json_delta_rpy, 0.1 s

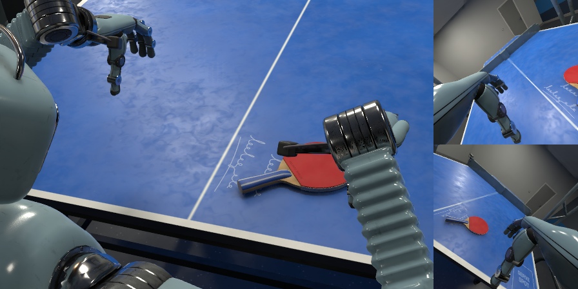R 459 -385 994, 0 0 -100, 100 0 0, 108, tips 16 23 126, 25 155 127, 7 155 127, -11 156 122, -28 156 103. L 584 62 1045, 0 0 -100, -100 0 0, 108, tips 16 -23 126, 25 -155 127, 6 -155 127, -11 -156 122, -28 -156 103. Camera -268 -481 1613, 72 33 -61, 35 -93 -10

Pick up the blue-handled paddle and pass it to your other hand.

{"right": {"position": {"x": 0.3, "y": -0.4, "z": -0.3}, "thumb": {"thumb_x": 0.0, "thumb_y": 1.0, "thumb_z": 0.0}, "index": {"index_x": 0.0, "index_y": -1.0, "index_z": 0.0}, "middle": {"middle_x": 0.0, "middle_y": -1.0, "middle_z": 0.0}, "ring": {"ring_x": 0.0, "ring_y": -1.0, "ring_z": 0.0}, "little": {"little_x": 0.0, "little_y": -1.0, "little_z": 1.0}}, "left": {"position": {"x": 0.5, "y": -0.3, "z": -0.3}}}
